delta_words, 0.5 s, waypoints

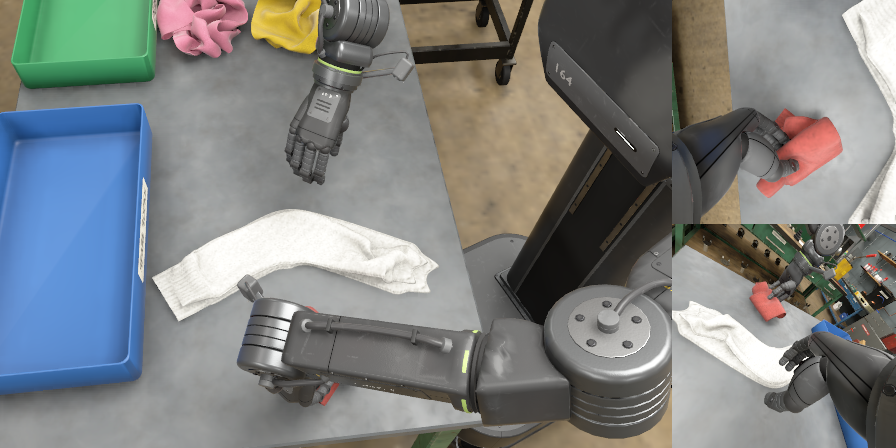R 7 705 536, 0 100 0, -43 0 -90, 40, tips 13 13 104, 17 66 105, 4 66 106, -10 66 102, -23 68 92. L -2 768 281, 51 67 55, 46 -74 49, 14, tips 13 -25 105, 18 -51 106, 3 -52 105, -11 -50 102, -25 -51 93. Base. Camera 1626, 3 85 53, 100 -3 0

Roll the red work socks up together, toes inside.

R right 0 open 1t500499500l500500500 L left 8 up 8 near 8 tipnear 6 tipleft 6 open 14t500506500i500491499m500493500r500490500l501489499
